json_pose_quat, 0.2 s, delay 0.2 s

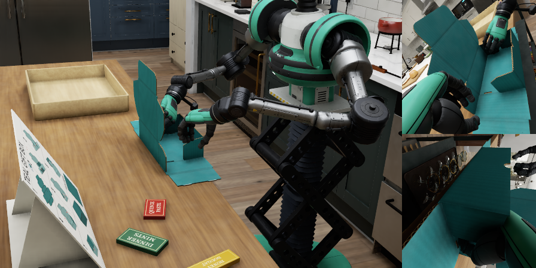R 522 -114 872, 77 0 -63, -1 100 -1, 0, tips 15 40 124, 21 52 126, 4 52 125, -12 50 121, -27 50 109. L 472 197 960, 15 -23 -96, -50 82 -27, 24, tips 15 -27 124, 21 -66 125, 4 -66 125, -12 -67 121, -28 -69 109. Base. Camera 930 1478 1552, -32 -87 -39, -94 34 2
{"right": {"position": [0.522, -0.114, 0.872], "rotation": [0.427, -0.008, 0.904, -0.002], "gripper": 0.000, "thumb": [0.015, 0.040, 0.124], "index": [0.021, 0.052, 0.126], "middle": [0.004, 0.052, 0.125], "ring": [-0.012, 0.050, 0.121], "little": [-0.027, 0.050, 0.109]}, "left": {"position": [0.472, 0.197, 0.960], "rotation": [0.041, -0.266, 0.954, -0.131], "gripper": 0.024, "thumb": [0.015, -0.027, 0.124], "index": [0.021, -0.066, 0.125], "middle": [0.004, -0.066, 0.125], "ring": [-0.012, -0.067, 0.121], "little": [-0.028, -0.069, 0.109]}, "base": [0.000, 0.000, 0.000]}

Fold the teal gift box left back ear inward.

{"right": {"position": [0.523, -0.114, 0.868], "rotation": [0.432, -0.008, 0.902, -0.002], "thumb": [0.017, 0.071, 0.108], "index": [0.019, 0.027, 0.113], "middle": [0.004, 0.050, 0.124], "ring": [-0.012, 0.047, 0.119], "little": [-0.027, 0.049, 0.109]}, "left": {"position": [0.536, 0.221, 0.925], "rotation": [0.096, -0.282, 0.929, -0.219]}}
